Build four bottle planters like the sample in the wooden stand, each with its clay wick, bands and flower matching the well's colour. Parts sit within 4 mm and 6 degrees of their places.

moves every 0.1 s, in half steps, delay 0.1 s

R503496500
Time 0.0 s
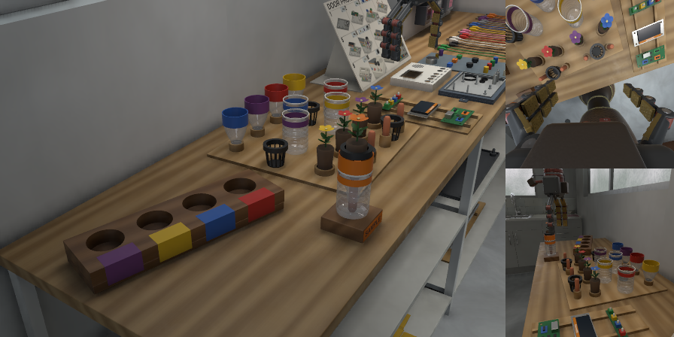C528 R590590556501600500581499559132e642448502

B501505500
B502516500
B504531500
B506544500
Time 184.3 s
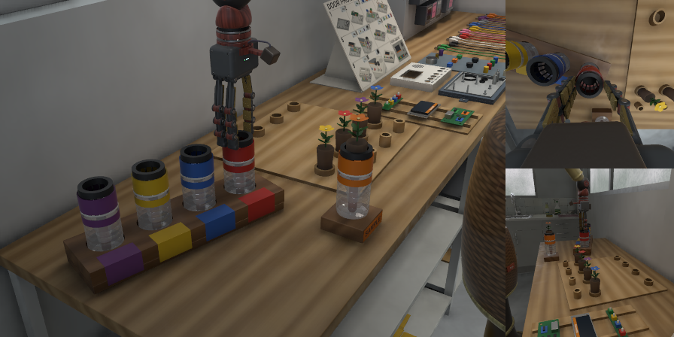C528 R491610500500600500554500584068e567471476

hold
R503494500
R503480500
R505466503
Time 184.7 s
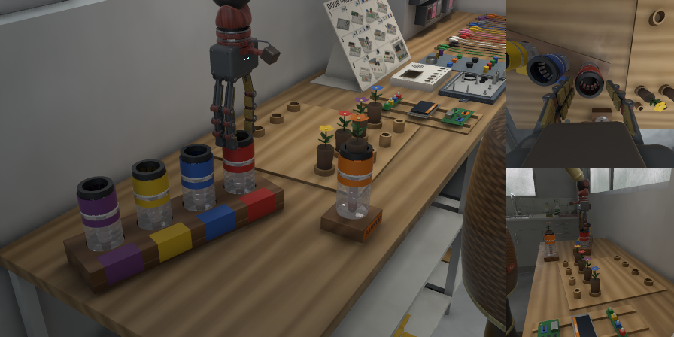C528 R491610500501600500554500584070e567471476

R519462515
R539470532499500501488
R559480554
R577488571500500500500
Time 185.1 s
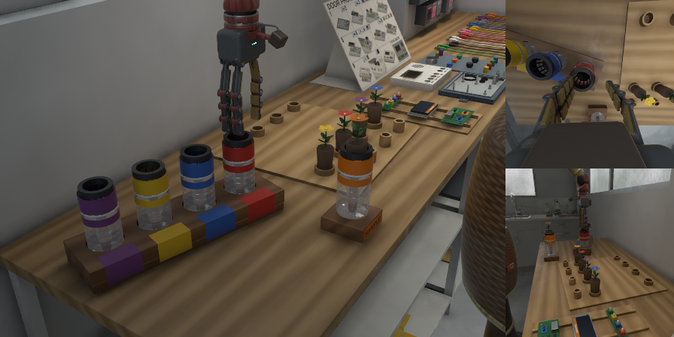C528 R496604504500600500554500584070e571467477

R583496579
R586502579
R585506577
R585506577
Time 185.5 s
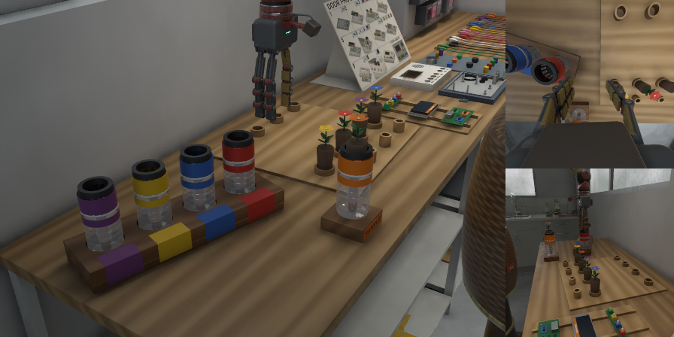C528 R513604520499600499554501584070e580463483

R586506579
R587504580
R586504579
R586506579
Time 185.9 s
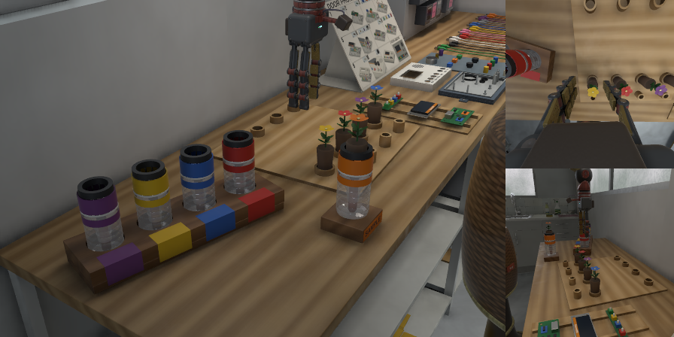C528 R530605537499600499554501584058e588461491

R585506580
R585506580
R586506579
R585508577
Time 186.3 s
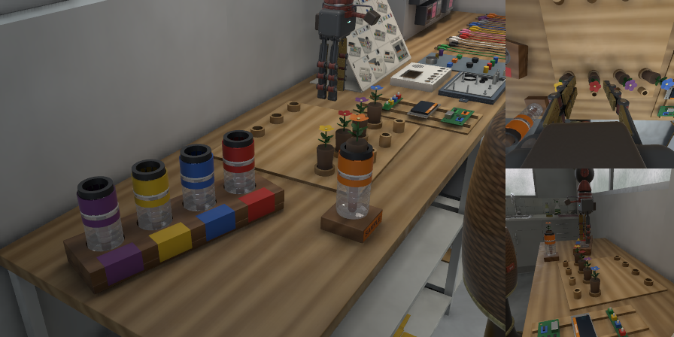C528 R550608555499600499554501584058e598462501

R581510576
R574512568
R556516551
R536516532
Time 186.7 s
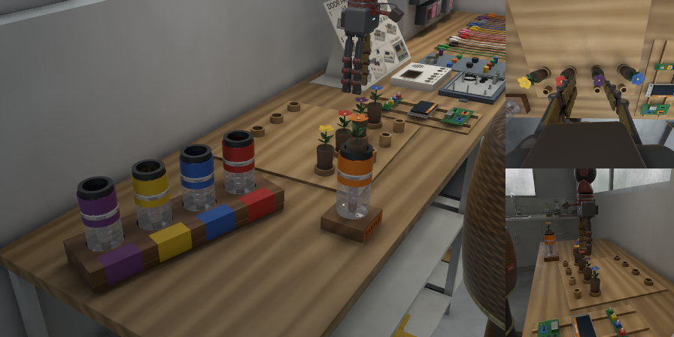C528 R564610568499600499554501584058e602463508

R518508514
hold
hold
hold
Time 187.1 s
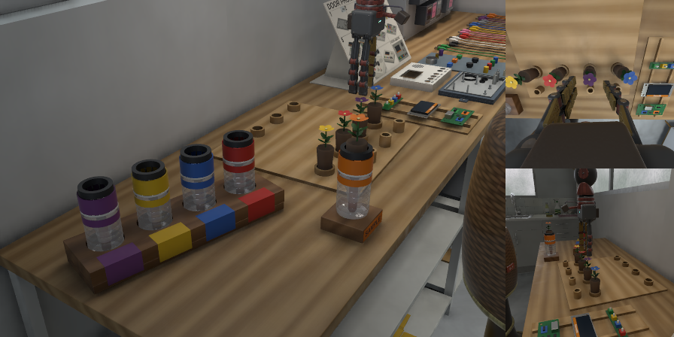C528 R567612571500600499554501584058e604465511

hold
hold
R500498500
R499500499
Re491498511
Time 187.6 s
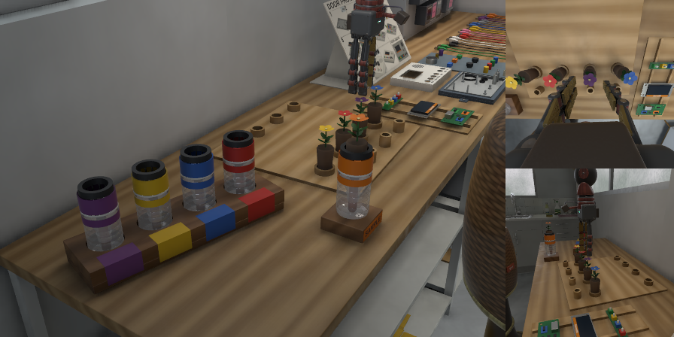C528 R567612571500600500554500584058e603465511

hold
hold
hold
R504512499
R506528500
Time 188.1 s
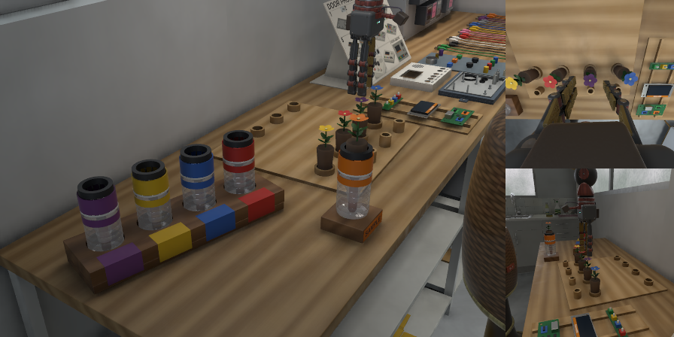C528 R566612571500600500554500584058e603465511

R504544499
R503550500
R504554499
R504552499
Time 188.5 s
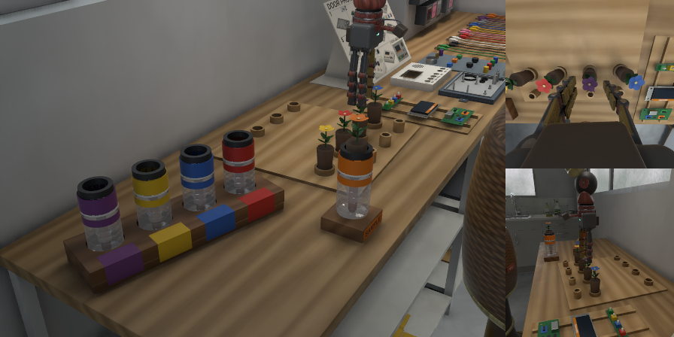C528 R567623571500600499554500584058e600472517

R501544499
R501532499
R501516499
hold
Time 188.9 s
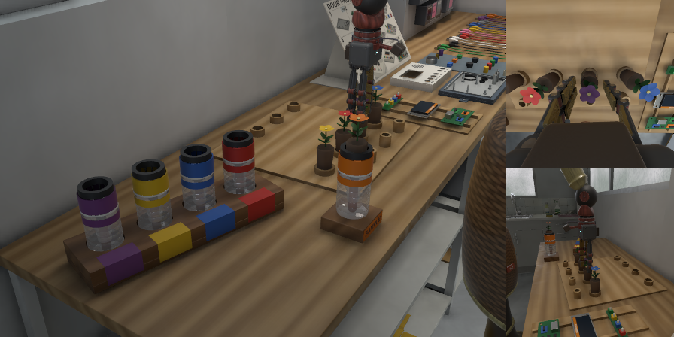C528 R567631571500600499554500584058e598476520

hold
R503496497501500501477
hold
hold
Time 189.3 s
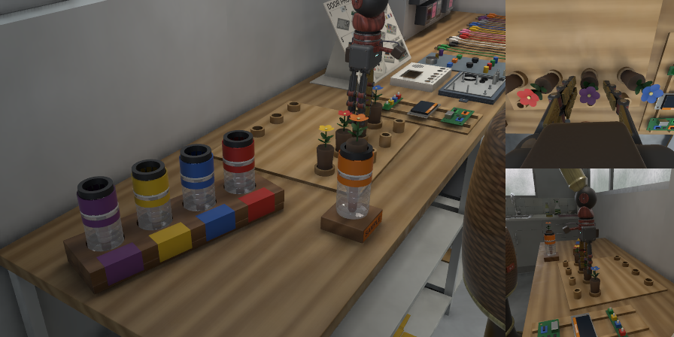C528 R567632571500600500554500584058e598476520

hold
hold
hold
hold
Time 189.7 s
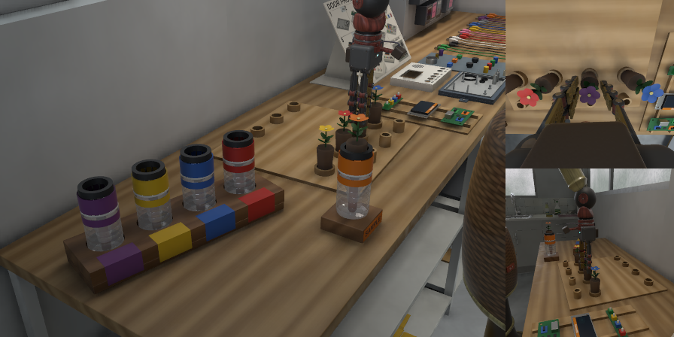C528 R567632571500600500554500584039e598476520

hold
R503494500
R503480500
R501464499
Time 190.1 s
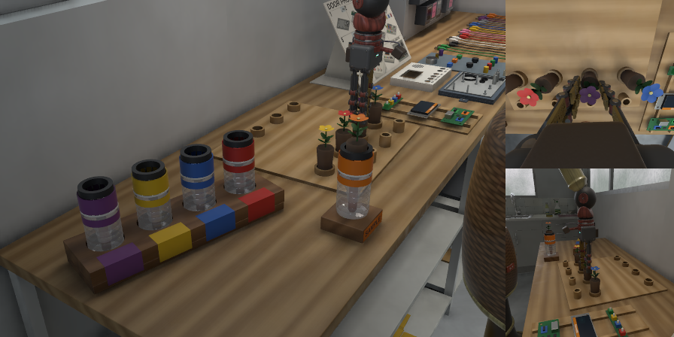C528 R567631571500600500554500584039e599475519

R501446499
R499434496
R492416491499502499500
R483404483
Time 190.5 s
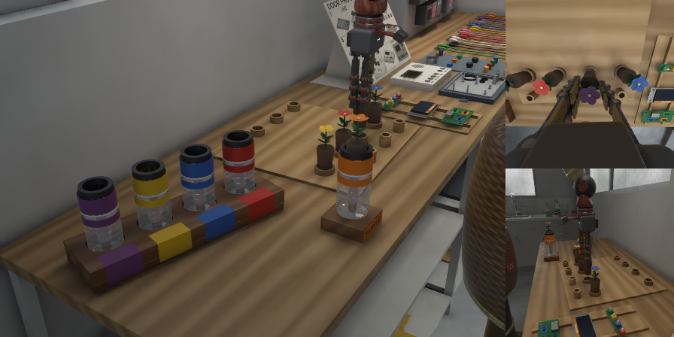C528 R567620571499600500554500584039e601470515

R466404468500502500500
R450412456500504500500
R435430442
R427448436497506500500
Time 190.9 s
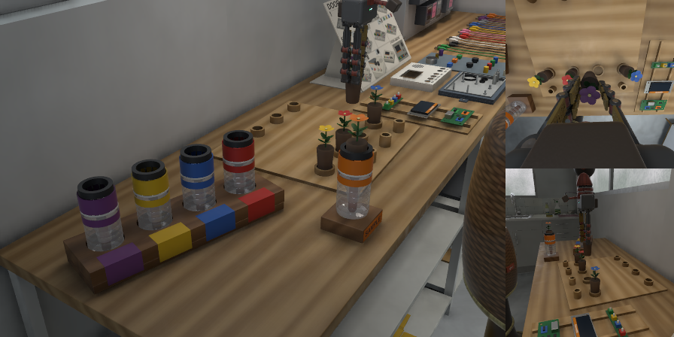C528 R558602564500600501556499583039e603460504

R422468430499506501500
R419478427499506501500
R419484424499506501500
R418484426499506501500
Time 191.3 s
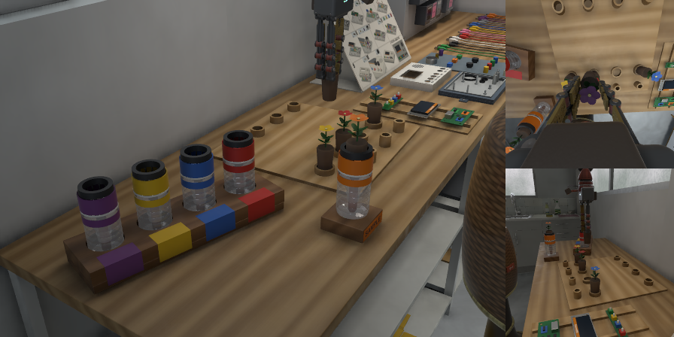C528 R541595549501600501559499580039e598457494

R419486427499506501500
R419486427499506501500
R419484427497506503500
R418486426499506501500
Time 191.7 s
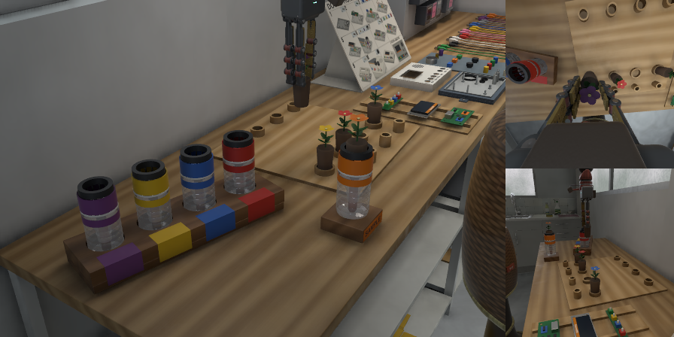C528 R522593532501600501563499577039e590457486

R419486427499506501500
R419486427499506501500
R419484427500506503500
R419484427500506503500
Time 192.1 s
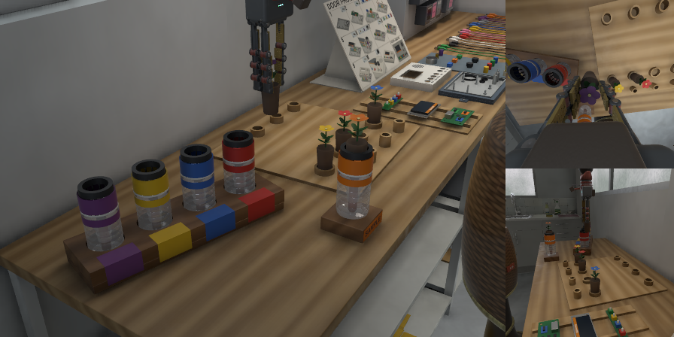C528 R506591519501600501566499575039e583459482

R421484426499506501500
R419484427499506501500
R419484427499506501500
R421486426499506501500
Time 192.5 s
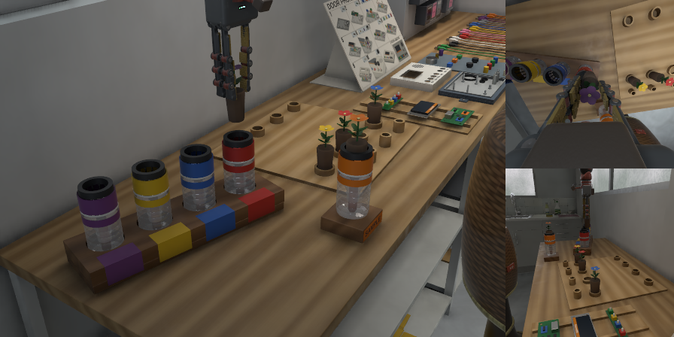C528 R488588504501600501570499572039e574462476

R421484426499506501500
R422484427499506501500
R421484429500506503500
R421484429500506503500
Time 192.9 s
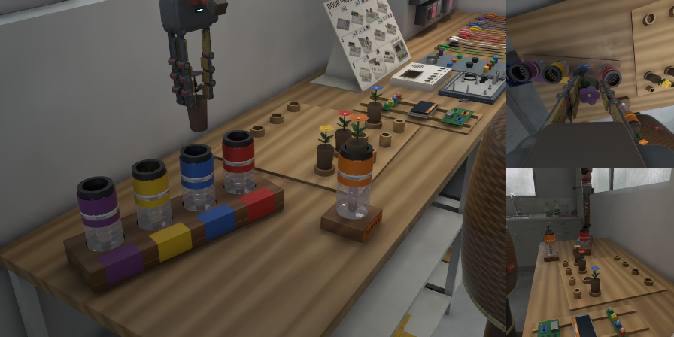C528 R471585489501600500573499569039e564468470

R421484426499506501500
R421484426499506501500
R422486427500506503500
R422488427500506503500
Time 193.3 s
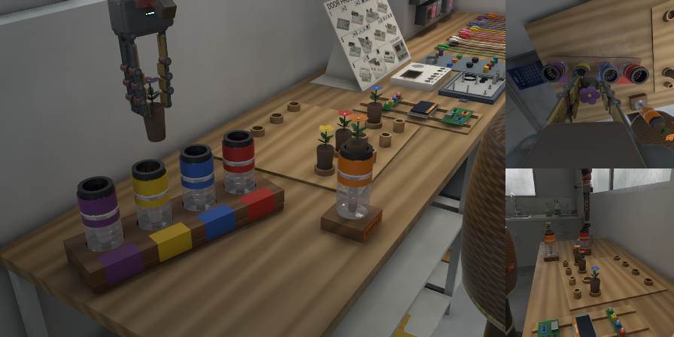C528 R453583474501600501576499565039e554477463

R422496427499506501500
R423508429499506501500
R437528441
R453542456500504503500
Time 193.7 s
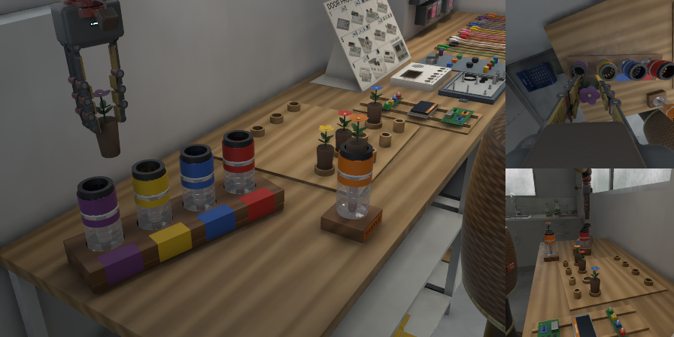C528 R436584459501600500578499562039e541492457

R476544476
R495534491
R506518500
hold
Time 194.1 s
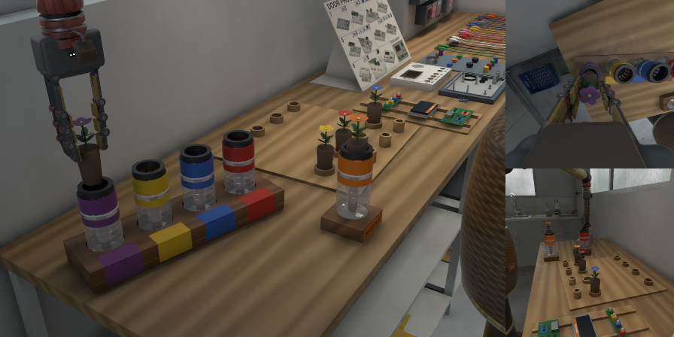C528 R431593454500600500579500561039e535504454

hold
hold
hold
hold
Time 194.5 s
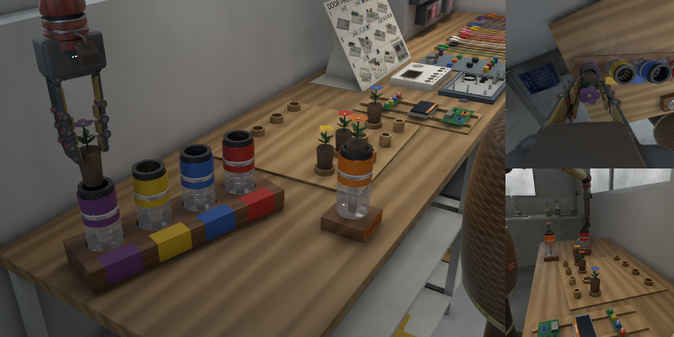C528 R431593454500600500579500561039e535504454

R507494499
R508492500
hold
hold
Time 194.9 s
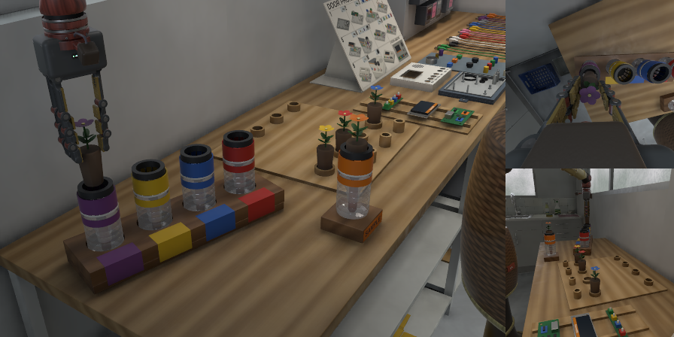C528 R431593454500600500579500561039e536503454

hold
R506506498
R507516496
R507524496
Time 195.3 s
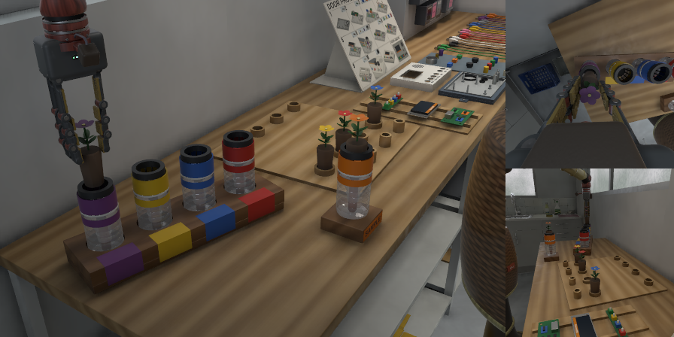C528 R431595454500600500579500561039e535504453

R506526498
R506528500
R506528500
R504524502
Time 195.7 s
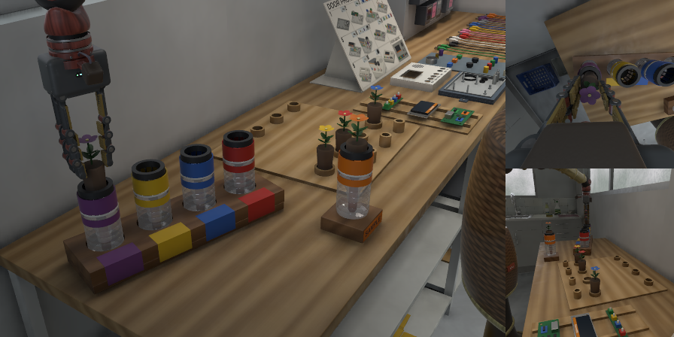C528 R431602454500600500579500561039e535506453

R504522499
R504516499
R504512499500500500515
R504504499
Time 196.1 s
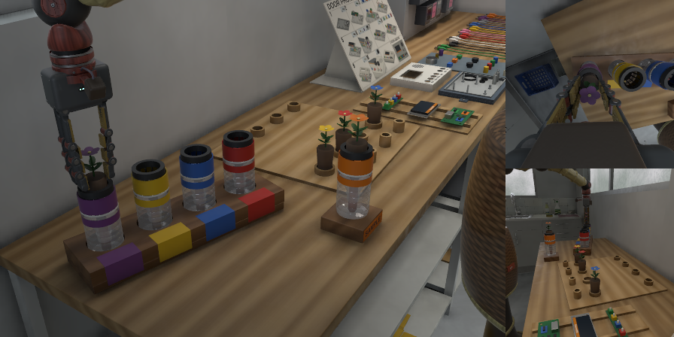C528 R431606454500600500579500561039e534509453

R506500500
hold
hold
hold
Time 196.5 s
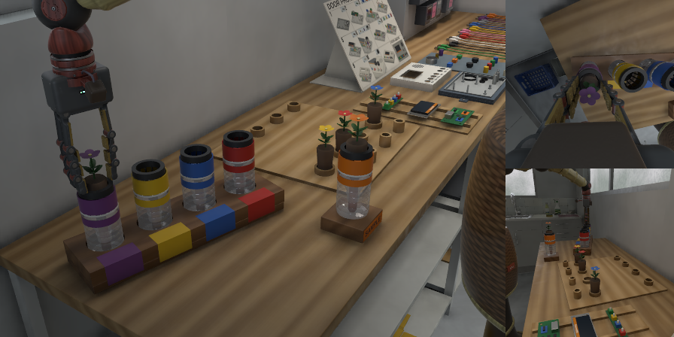C528 R431607454500600500579500561051e534509453

R504494499
R504480499
R504462499
R504446499
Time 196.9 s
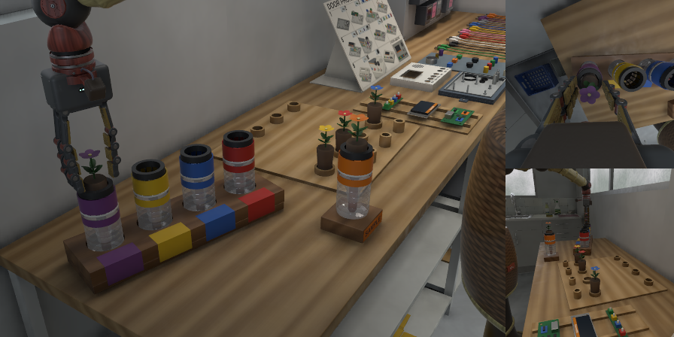C528 R431604454500600500579500561054e534507453

R506442500
R506440500
R507444502
R519450510500498500500
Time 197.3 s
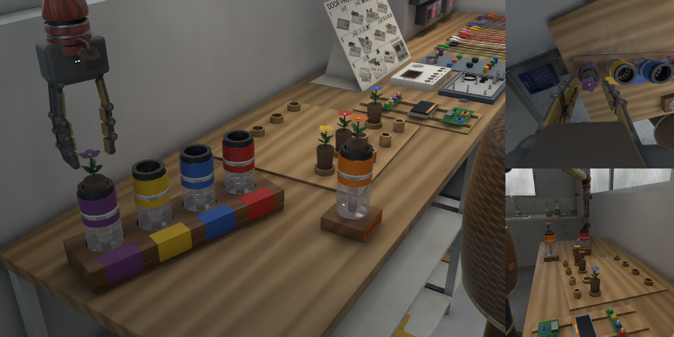C528 R432594454500600500579500561054e536503453

R536456522500498500504
R563470541500496500500
R582486556500494500500
R593500562500492500500
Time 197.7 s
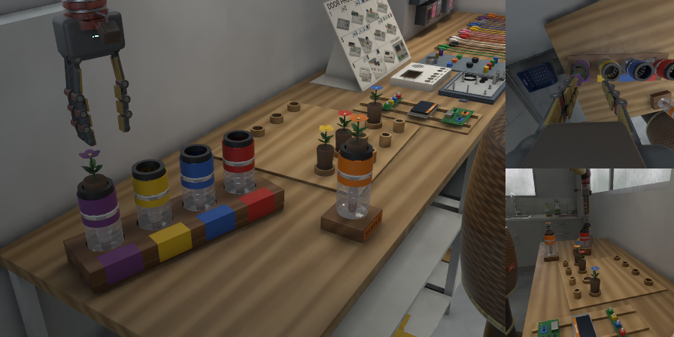C528 R440587460500600500578500563054e542492456

R591508563500492500500
R591516561501492499500
R590518562501492499500
R591518563501492499500
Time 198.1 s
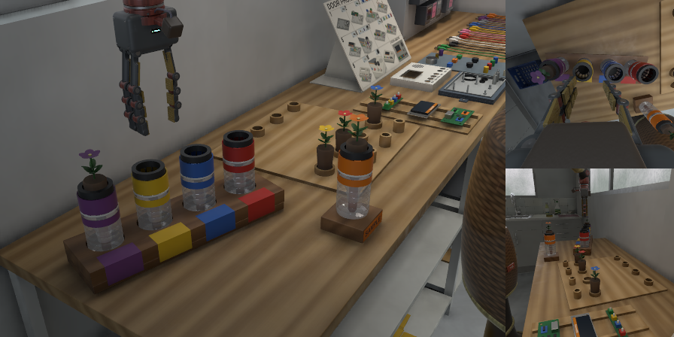C528 R459590473499600500574500567058e554477462

R591516563499492499500
R593516562499492499500
R591518563501492499500
R591518563501492499500
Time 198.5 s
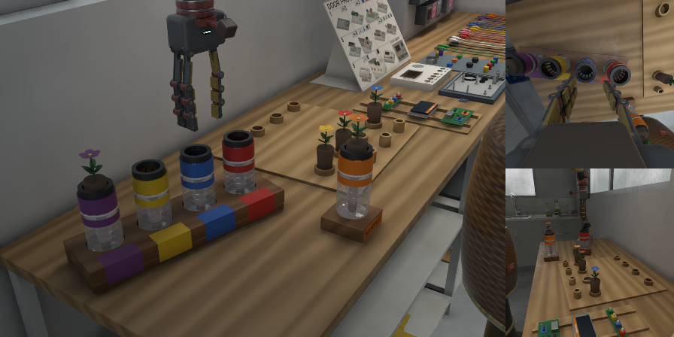C528 R478594486499600499570501572058e565469468

R590518562501492499500
R593516562501492499500
R593516562501492499500
R591518563501492499500
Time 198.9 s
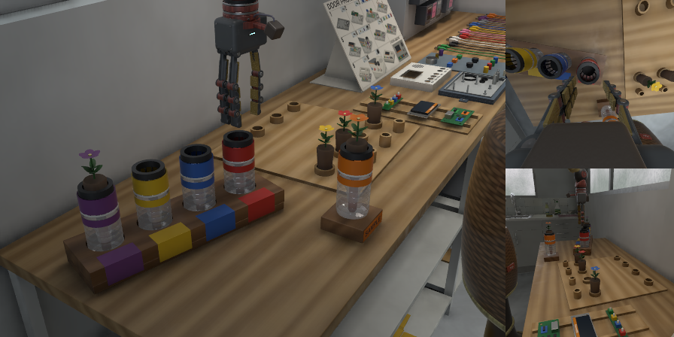C528 R499599501500600500565501576058e576463475

R591518563501492499500
R591518563501492499500
R590516562501492499500
R590520562501492499500
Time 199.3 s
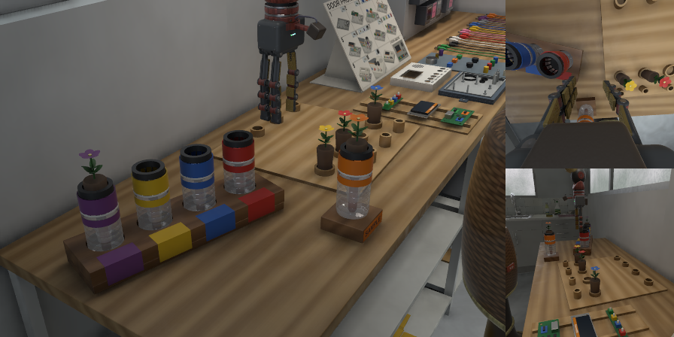C528 R515603513500600500561500579058e583461479

R590520562501492499500
R587522559501492499500
R578522554501492499500
R556522539
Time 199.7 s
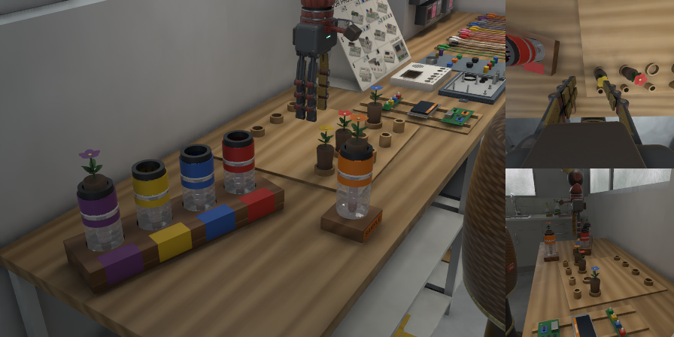C528 R535609527500600500555500583058e591460487

R536520522501498499500
R516510509
hold
hold
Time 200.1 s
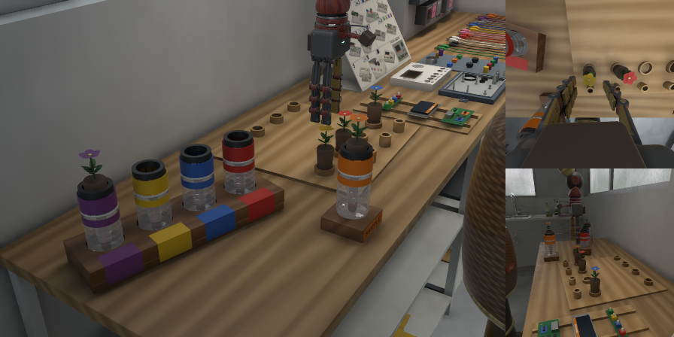C528 R540612530500600500554500584058e592461490

hold
hold
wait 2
R500498500
Re488496511
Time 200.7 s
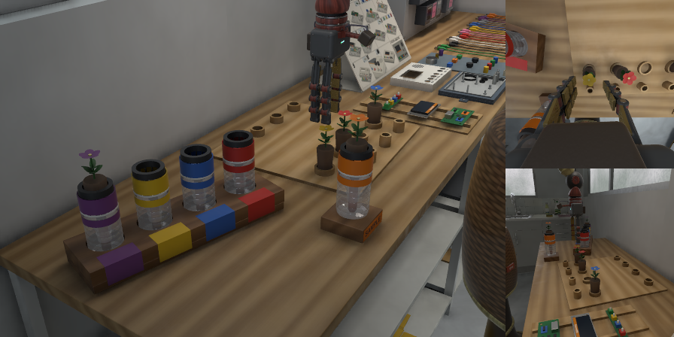C528 R539612530500600500555500584058e592461490

hold
hold
hold
R506512498
